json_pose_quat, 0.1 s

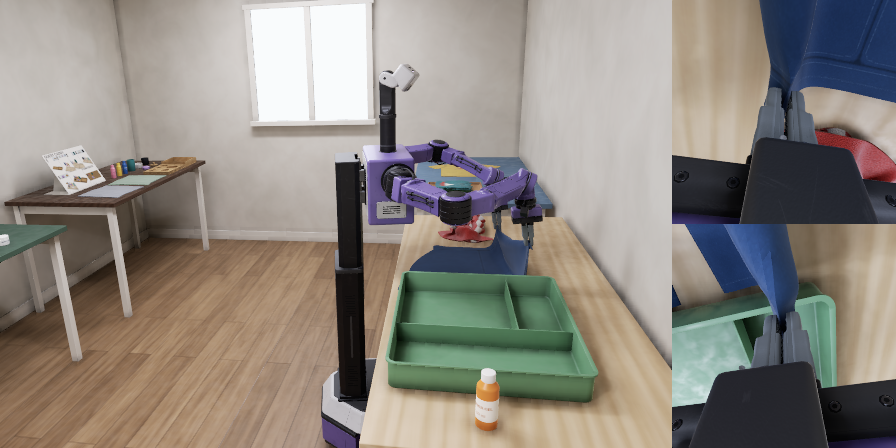R 498 -313 194, 12 -3 -99, 97 -19 13, 6. L 521 125 112, 12 -2 -99, -97 19 -13, 7. Base. Camera -147 -2077 831, -1 95 -30, 100 -1 -4
{"right": {"position": [0.498, -0.313, 0.194], "rotation": [0.052, 0.769, 0.636, 0.038], "gripper": 0.006}, "left": {"position": [0.521, 0.125, 0.112], "rotation": [0.042, -0.636, 0.769, -0.047], "gripper": 0.007}, "base": [0.000, 0.000, 0.000]}

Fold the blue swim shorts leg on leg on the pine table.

{"right": {"position": [0.464, -0.306, 0.221], "rotation": [0.060, 0.768, 0.636, 0.043], "gripper": 0.007}, "left": {"position": [0.502, 0.129, 0.126], "rotation": [0.047, -0.636, 0.769, -0.055], "gripper": 0.006}}
